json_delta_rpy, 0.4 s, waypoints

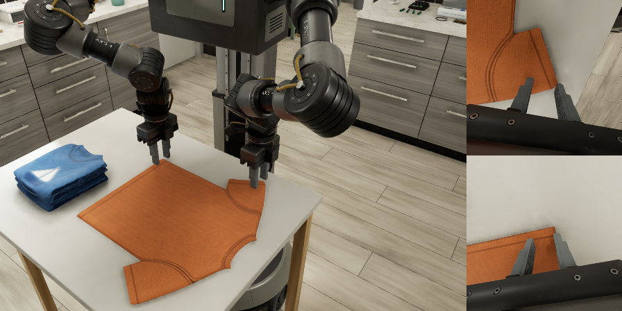R 298 -35 29, 0 0 -100, -100 9 0, 32. L 238 252 29, 0 0 -100, -100 9 0, 36. Base. Camera 986 640 702, -69 -43 -58, -53 85 0

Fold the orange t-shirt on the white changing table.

{"right": {"position": {"x": -0.5, "y": -1.4, "z": -14.7}}, "left": {"position": {"x": 0.4, "y": 0.4, "z": -14.7}}}
